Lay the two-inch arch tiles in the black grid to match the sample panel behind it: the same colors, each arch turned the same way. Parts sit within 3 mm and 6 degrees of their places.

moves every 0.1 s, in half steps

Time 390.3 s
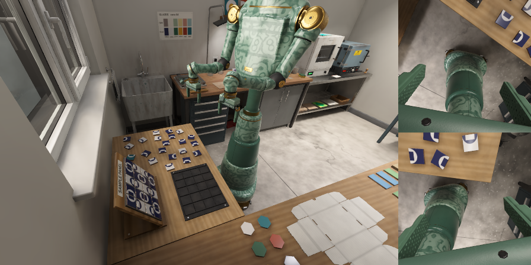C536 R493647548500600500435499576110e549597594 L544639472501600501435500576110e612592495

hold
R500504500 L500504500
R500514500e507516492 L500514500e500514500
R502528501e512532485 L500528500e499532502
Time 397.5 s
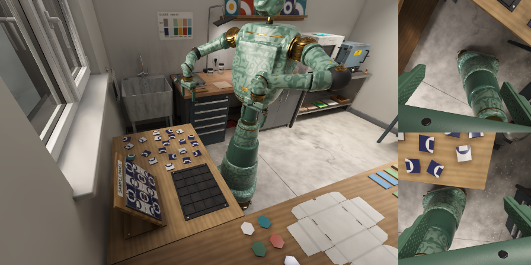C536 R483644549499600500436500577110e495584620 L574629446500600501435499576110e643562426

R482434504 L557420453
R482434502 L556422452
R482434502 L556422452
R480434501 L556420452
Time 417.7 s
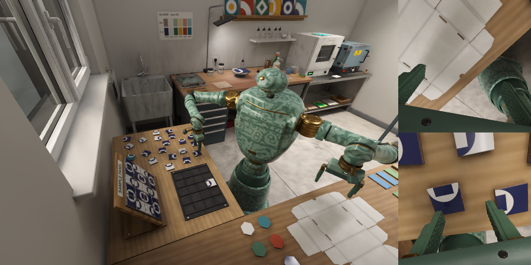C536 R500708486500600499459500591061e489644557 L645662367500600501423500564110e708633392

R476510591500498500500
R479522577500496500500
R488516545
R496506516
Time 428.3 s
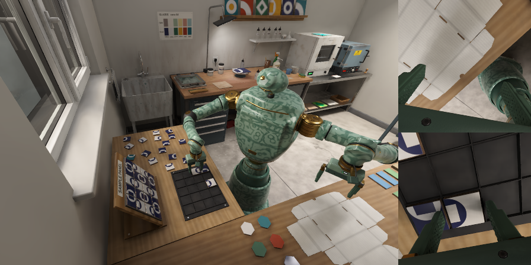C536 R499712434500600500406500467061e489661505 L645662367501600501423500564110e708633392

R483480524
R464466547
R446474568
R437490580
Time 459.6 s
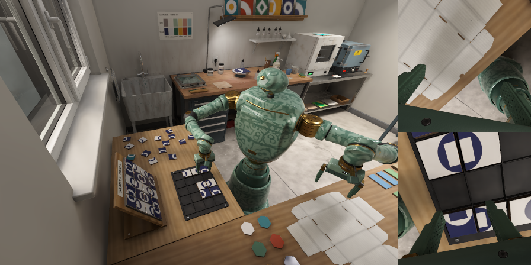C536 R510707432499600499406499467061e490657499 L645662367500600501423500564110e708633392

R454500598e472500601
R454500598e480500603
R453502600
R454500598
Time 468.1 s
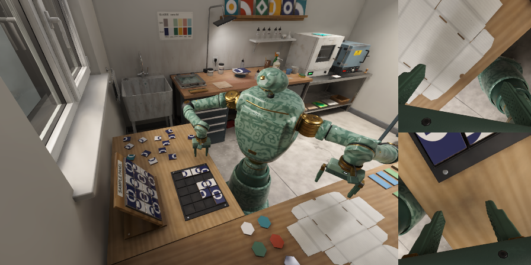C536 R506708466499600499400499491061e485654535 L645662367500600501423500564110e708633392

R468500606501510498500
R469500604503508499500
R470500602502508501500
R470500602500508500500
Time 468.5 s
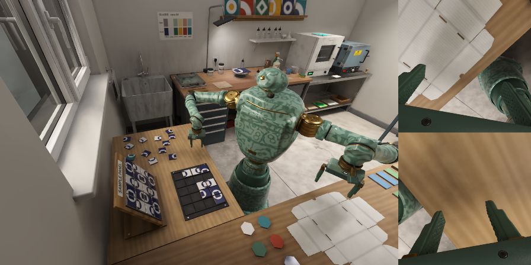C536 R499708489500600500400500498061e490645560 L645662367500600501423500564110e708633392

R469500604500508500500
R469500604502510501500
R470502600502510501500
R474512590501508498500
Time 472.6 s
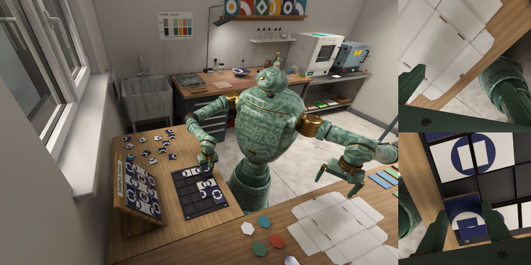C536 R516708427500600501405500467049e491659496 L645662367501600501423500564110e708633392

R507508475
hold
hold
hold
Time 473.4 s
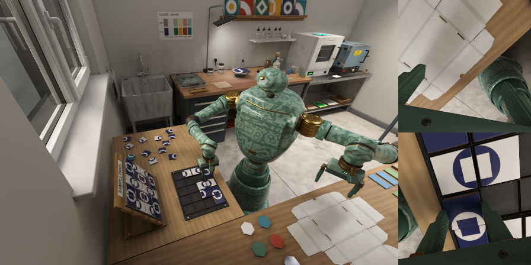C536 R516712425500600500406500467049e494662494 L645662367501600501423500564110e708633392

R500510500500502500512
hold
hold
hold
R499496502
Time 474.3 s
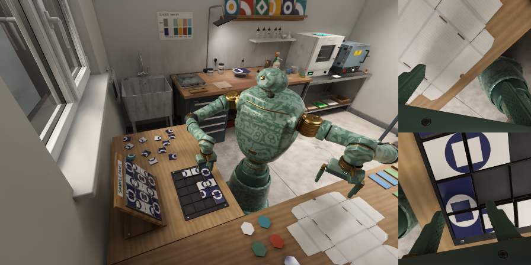C536 R512708432500600500405500468061e490660500 L645662367500600501423500564110e708632392

R444498586500502500500
R441500587500502500500
R442500590
R444500590501502498500
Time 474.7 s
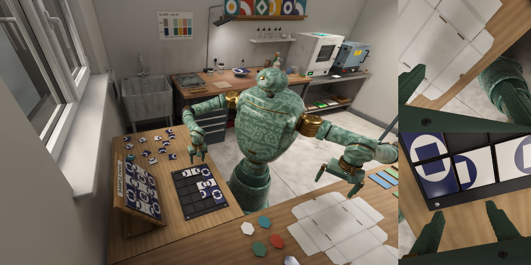C536 R499707451500600499405500469061e485658522 L645662367500600501423500564110e708633392

R443498588
R441500587502502501500
R442500590502504501500
R442500590
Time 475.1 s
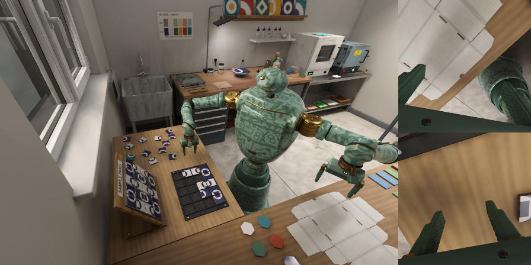C536 R487707470500600500404500471061e486653542 L645662367500600501423500564110e708633392

R442500590500502500500
R443500588500502500500
R441498587
R441500587502504501500
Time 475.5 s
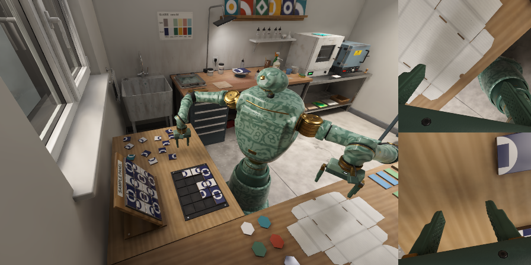C536 R474707489500600499404500472061e490645560 L645662367500600501423500564110e708633392

R443500588
R442500590500502500500
R442500590500502500500
R443502588
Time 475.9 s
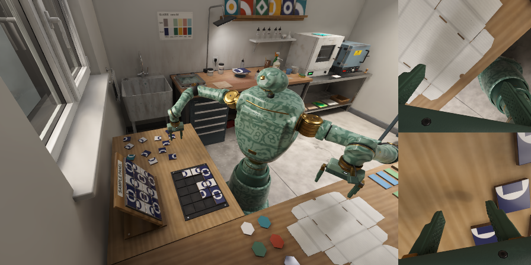C536 R461708509500600500403500474061e496637570 L645662367500600501423500564110e708633392

R448512579500502500500
R457520565
R476514538501502503500
R493504512
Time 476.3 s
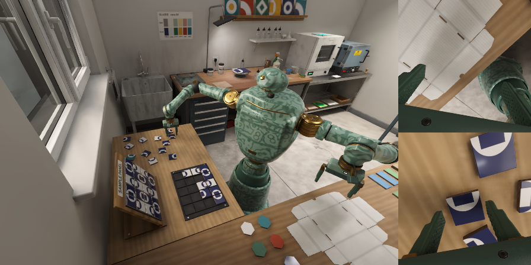C536 R452711522500600500403500476061e498633573 L645662367501600501423500564110e708633392

hold
R500498500500500500500
hold
hold
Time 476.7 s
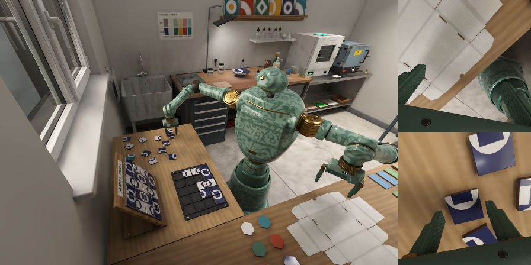C536 R452710523500600500403500476061e498633573 L645662367501600501423500564110e708633392

R501510498500496500500
R501520498500492500500
R500518500500494500500
R499508502
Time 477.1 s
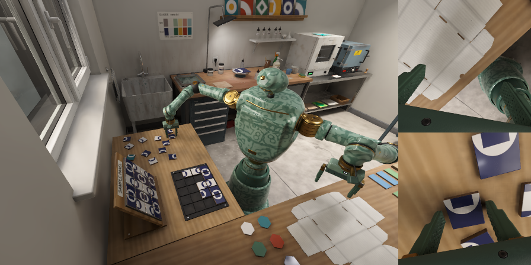C536 R452714522500600500404500472061e498634573 L645662367501600501423500564110e708633392

R500502500
hold
hold
R499500502500500500460
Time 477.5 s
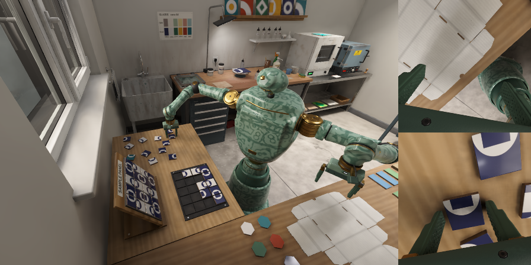C536 R452714522500600500404500472061e497635573 L645662367501600501423500564110e708633392

R499498502500500500460
R500498500500500500460
R500500500500500500490
R502496501500502500490
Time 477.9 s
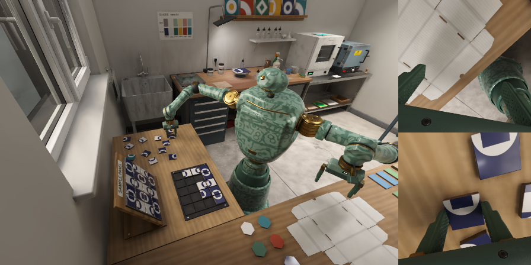C536 R452714522500600500404500472049e497635573 L645662367501600501423500564110e708633392

R503472499500510500490
R506452489500522500500
R522460457500530500500
R537480426500534500500
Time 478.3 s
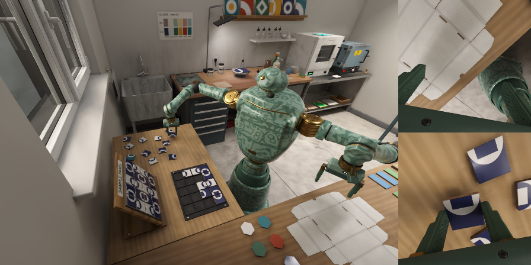C536 R455706516500600500401500490049e498634573 L645662367501600501423500564110e708632392

R546492408500536500500
R549498405500538500500
R549500405500538500500
R548498407500538500500
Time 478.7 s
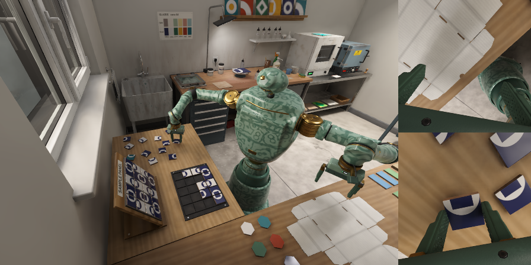C536 R465706495499600500402499518049e492643564 L645662367501600501423500564110e708633392

R548498407498538499500
R549498405498538499500
R549498405500538500500
R548500407500538500500
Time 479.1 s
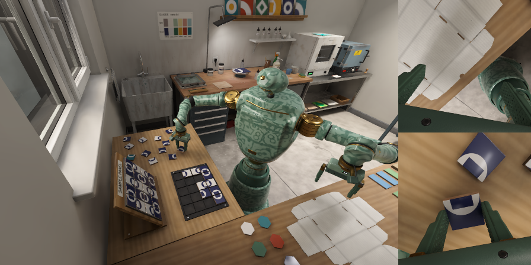C536 R476706475499600500410499544049e487652548 L645662367501600501423500564110e708633392

R548500407498538499500
R548498407498538499500
R549498405500536500500
R549498405500536500500
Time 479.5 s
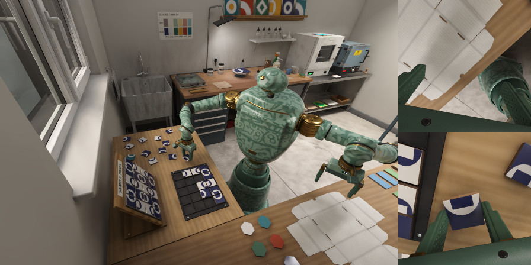C536 R487706454500600501426500567049e485656528 L645662367501600501423500564110e708633392

R548498407498538499500
R548498409498538499500
R548498407498538499500
R548500407500538500500
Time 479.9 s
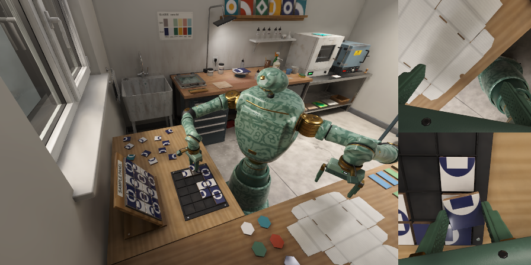C536 R497706433500600500448500586049e487657507 L645662367501600501423500564110e708633392

R543508416499538502500
R536514430497534501500
R521510461498522499500
R507502488
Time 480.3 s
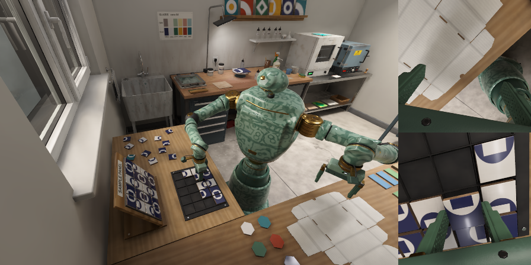C536 R503708421500600501467499594049e492656492 L645662367501600501423500564110e708633392

hold
hold
hold
R499500502
hold
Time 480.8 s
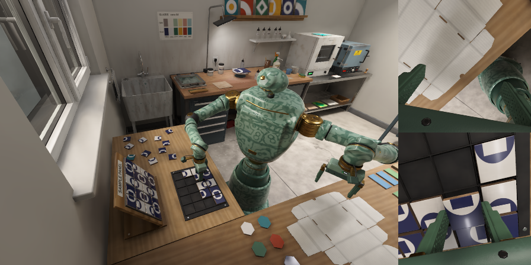C536 R503708421500600500467500594049e492656492 L645662367501600501423500564110e708633392

R499500504
hold
hold
hold
R501508498
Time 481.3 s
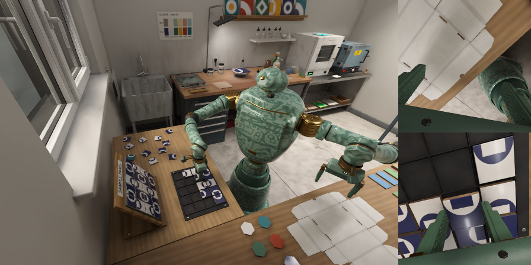C536 R503708421500600500467500594049e492657493 L645662367501600501423500564110e708633392

R501518498
R500516500
R500508500500500500512
R500502500
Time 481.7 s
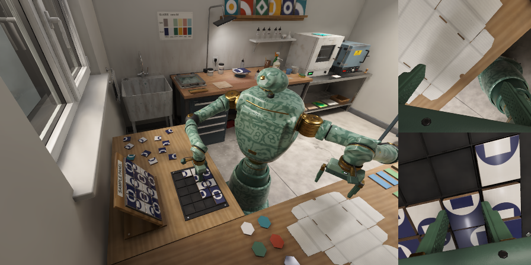C536 R503712421500600500467500594058e493658492 L645662367501600501423500564110e708633392

hold
hold
R498496506
R488480528500498500500
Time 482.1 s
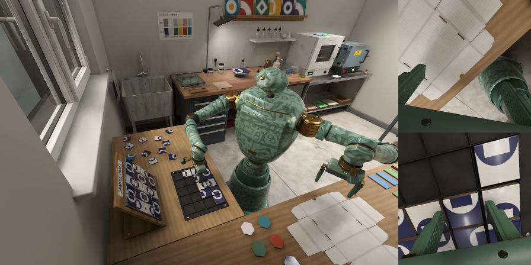C536 R503711422500600500467500594061e493658493 L645662367501600501423500564110e708633392

R475466553500496500500
R463474574500494500500
R456490586500494500500
R454500594500494500500
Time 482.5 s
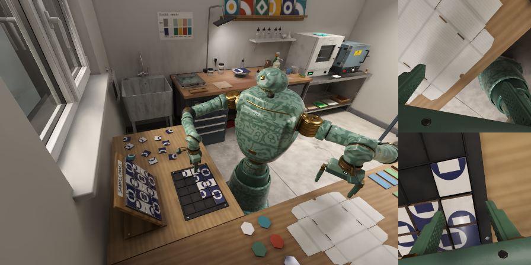C536 R494707438500600500463500593061e486655507 L645662367500600501423500564110e708633392

R454502598500494500500
R454500598500494500500e490498598
R453500596501492498500
R453500596503492499500
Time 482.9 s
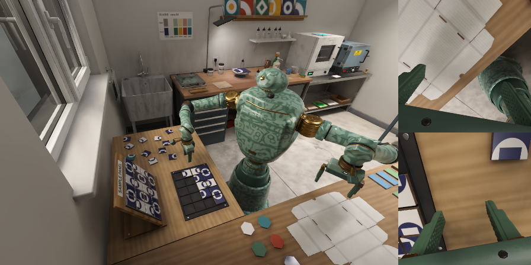C536 R484707459500600499458501591061e484654529 L645662367500600501423500564110e708633392

R453500596502494501500
R453500596500494500500
R453500596500494500500
R453502596502494501500
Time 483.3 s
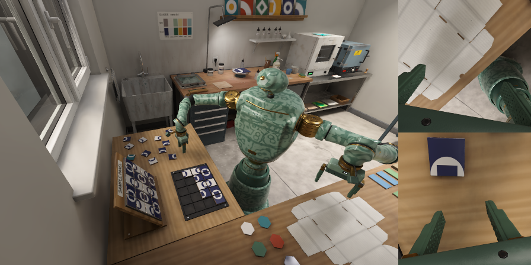C536 R474707480500600499454501589061e487649549 L645662367500600501423500564110e708633392

R453500596502494501500
R453500596500494500500
R453500596500494500500
R453500596500494500500
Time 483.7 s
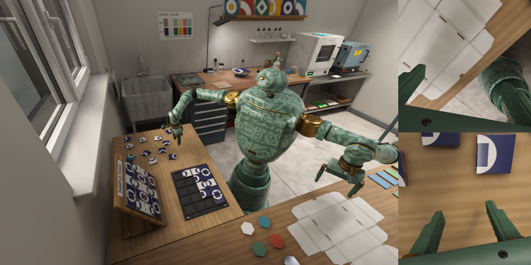C536 R463707501500600499449500586061e492642564 L645662367500600501423500564110e708633392

R453500596500492500500
R454500594502492501500
R453502596502494501500
R453502596500494500500
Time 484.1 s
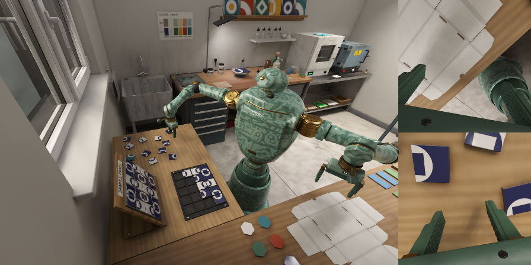C536 R453708522500600500445500584061e498634573 L645662367500600501423500564110e708633392

R454502594500494500500
R459510585500494500500
R466520571502494501500
R481516542502496501500
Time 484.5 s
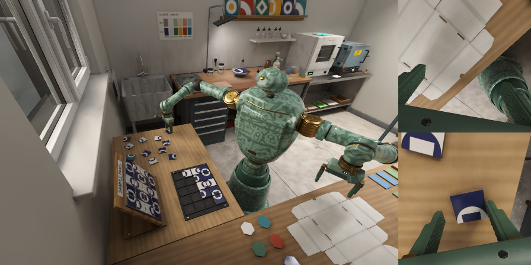C536 R444711538500600500441500581061e501631576 L645662367500600501423500564110e708633392

hold
R501498503
hold
R500502500
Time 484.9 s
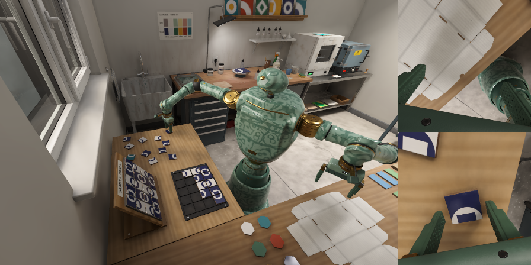C536 R444711539500600500441500581061e501631576 L645662367500600501423500564110e708633392

R500510500500502500500
R500518500500504500500
R500514500
R500508500
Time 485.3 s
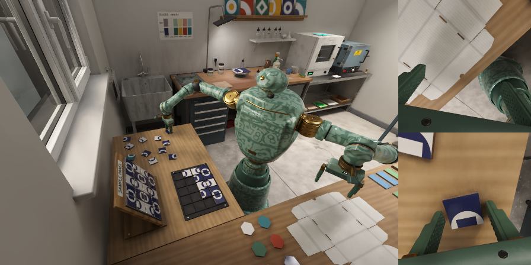C536 R444714539500600500443500582061e500632576 L645662367501600501423500564110e708633392

hold
hold
R501498498499500502460
R501498498499500502460
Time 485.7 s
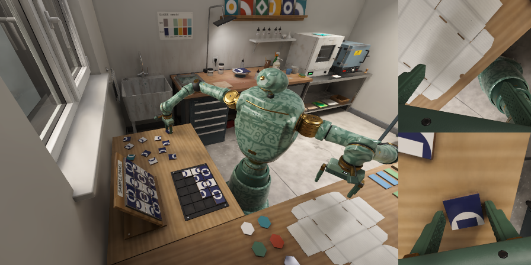C536 R444714539499600500443500582049e500632576 L645662367501600501423500564110e708633392

R502500501500500500460
R501500503500500500490
R501494498500498500490
R503474491500492500490
R508454473500484500500
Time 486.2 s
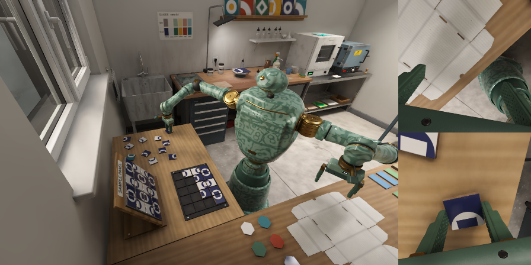C536 R444712538499600500441500580049e501631576 L645662367501600501423500564110e708633392

R517460442500476500500
R522480414500472500500
R526494399500470500500
R528498393500470500500
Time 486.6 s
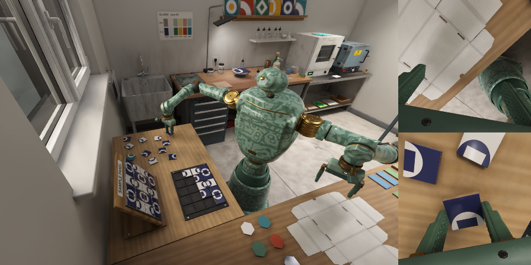C536 R449706521499600500426500567049e497635572 L645662367501600501423500564110e708633392

R528498393500472500500
R527498395500472500500
R527498395498470499500e467534437
R527500395498470499500e469530432
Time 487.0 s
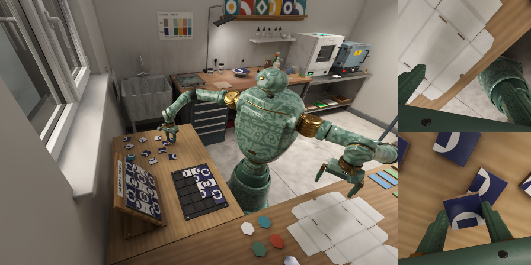C536 R455706498500600500413500549049e490644561 L645662367501600501423500564110e707633392

R528498393500472500500e473538422
R530500394500472500500e477538417
R529500396498470499500e481530417
R529498396498470499500
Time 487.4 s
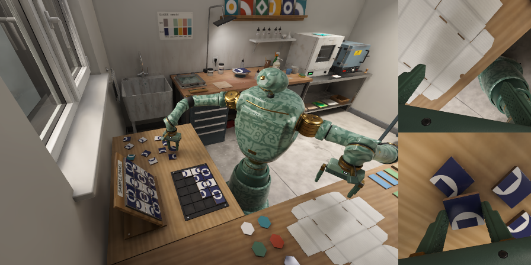C536 R461706475500600500404500529049e485651543 L645662367501600501423500564110e708633392

R529498396499472502500
R527498395499472502500
R527498395500472500500
R529498396500470500500
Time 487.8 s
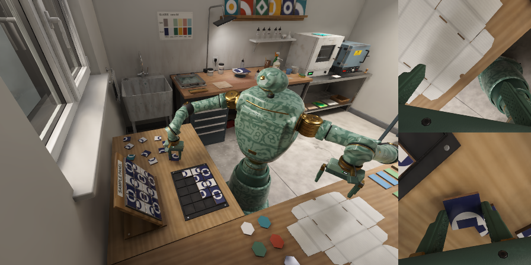C536 R467706452500600500400500507049e484655521 L645662367501600501423500564110e708633392

R529498396497470501500
R529500396497472501500
R527498395499472502500
R526500397499470502500
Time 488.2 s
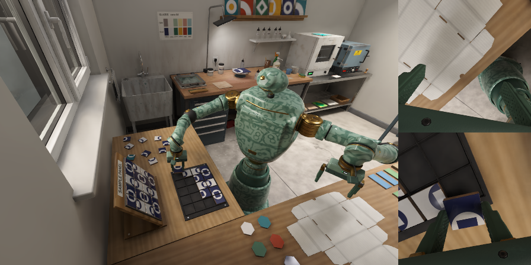C536 R473706429500600500401500485049e489656499 L645662367501600501423500564110e708633392

R523508406497470501500
R520514422497474501500
R512510455497484501500
hold
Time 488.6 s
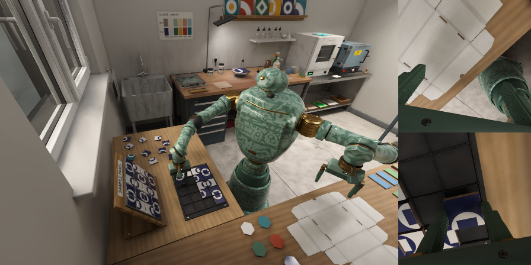C536 R478708412500600500406500467049e498656482 L645662367501600501423500564110e708633392

R497500501
hold
hold
hold
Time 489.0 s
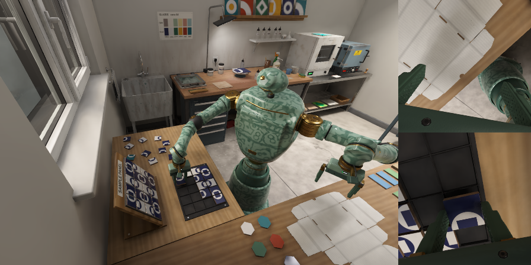C536 R477708412500600499406500467049e498656482 L645662367501600501423500564110e708633392

hold
R502514501
R503526499
R501522498
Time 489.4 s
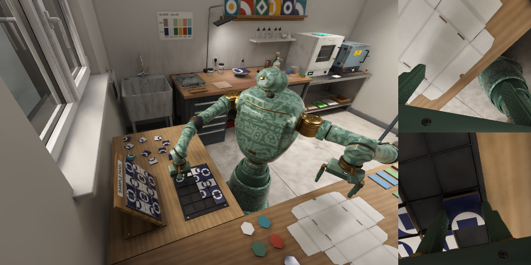C536 R478711412500600500406500467049e499657481 L645662367501600501423500564110e708633392

R501510498500500500512
hold
hold
hold
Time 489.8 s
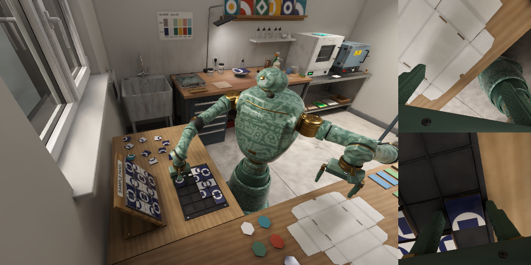C536 R478713412500600500406500467061e500658481 L645662367501600501423500564110e708633392

R499496504
R493480514
R485464531
R469472557500502500500
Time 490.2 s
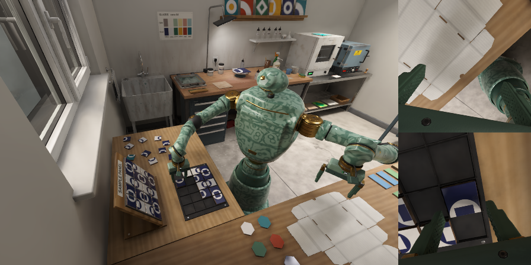C536 R475708416500600499406500467061e497657484 L645662367500600501423500564110e708633392

R458488581
R454498592501504498500
R452500593
R452500593500502500500
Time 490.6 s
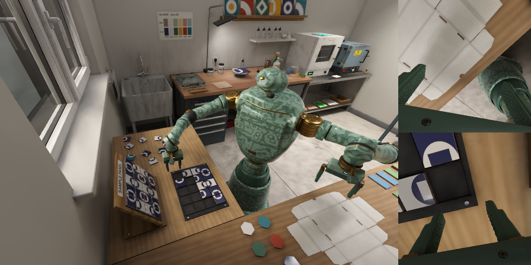C536 R465707436500600499405500469061e489658502 L645662367500600501423500564110e708633392

R454500594500502500500
R452500593
R452500593503504499500
R452500591
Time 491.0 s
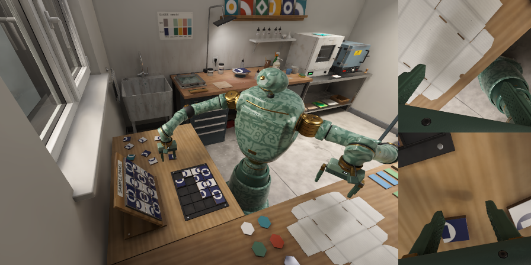C536 R454707456500600500404500471061e485657520 L645662367500600501423500564110e708633392

R452500591500502500500
R452500593500502500500
R454502592500504500500
R458512583
